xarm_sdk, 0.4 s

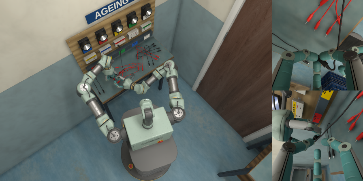R 528 91 943, 72 67 -17, -26 4 -96, 22, tips 0 -19 147, 16 9 147, -17 9 147. L 580 135 927, 0 0 -100, -18 -98 0, 7, tips 0 14 132, 8 -3 131, -10 -8 133. Base. Camera -287 135 2298, 44 -11 -89, -31 -95 -3
right.set_servo_cartesian([527.7, 91.1, 943.2, -99.9, 11.9, -49.1])
right.set_gripper_position(131)
right.move_thumb(0.0, -18.8, 146.9)
right.move_index(16.5, 9.3, 147.0)
right.move_middle(-16.7, 9.3, 146.8)
left.set_servo_cartesian([579.7, 134.5, 927.2, -179.9, -0.1, -10.1])
left.set_gripper_position(42)
left.move_thumb(0.0, 13.6, 132.3)
left.move_index(7.8, -3.2, 131.2)
left.move_middle(-10.0, -7.6, 133.2)
base.move(0.0, 0.0, 0.0)

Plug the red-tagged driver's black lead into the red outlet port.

right.set_servo_cartesian([522.8, 86.3, 944.8, -99.9, 11.9, -49.1])
right.set_gripper_position(130)
right.move_thumb(0.0, -19.0, 147.3)
right.move_index(15.7, 9.9, 146.8)
right.move_middle(-16.4, 10.0, 146.4)
left.set_servo_cartesian([579.7, 134.7, 927.3, -179.9, 0.0, -10.1])
left.set_gripper_position(0)
left.move_thumb(0.0, 8.4, 128.4)
left.move_index(5.9, -1.1, 130.2)
left.move_middle(-2.9, 0.4, 126.2)
base.move(0.1, -0.2, 0.0)
